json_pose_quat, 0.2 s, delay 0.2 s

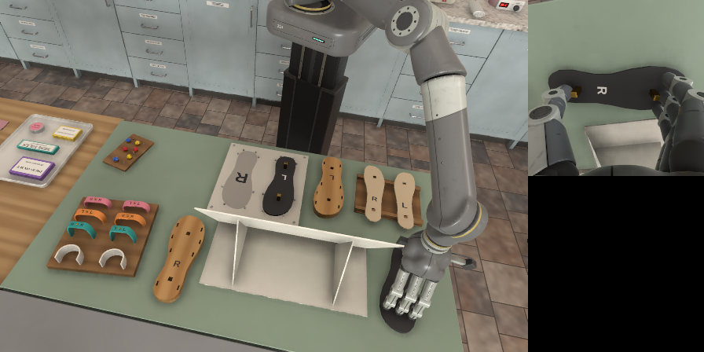R 493 572 33, 0 0 -100, 98 20 1, 141, tips 0 -83 176, 30 80 179, 0 81 178, -30 79 179. Base. Camera 1043 448 847, -58 -33 -75, -54 84 6
{"arm": {"position": [0.493, 0.572, 0.033], "rotation": [0.001, 0.634, 0.773, 0.003], "gripper": 0.141, "thumb": [0.000, -0.083, 0.176], "index": [0.030, 0.080, 0.179], "middle": [0.000, 0.081, 0.178], "ring": [-0.030, 0.079, 0.179]}, "base": [0.000, 0.000, 0.000]}

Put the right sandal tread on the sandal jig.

{"arm": {"position": [0.494, 0.572, 0.033], "gripper": 0.126, "thumb": [0.000, -0.077, 0.179], "index": [0.030, 0.079, 0.180], "middle": [0.000, 0.079, 0.180], "ring": [-0.030, 0.079, 0.180]}}
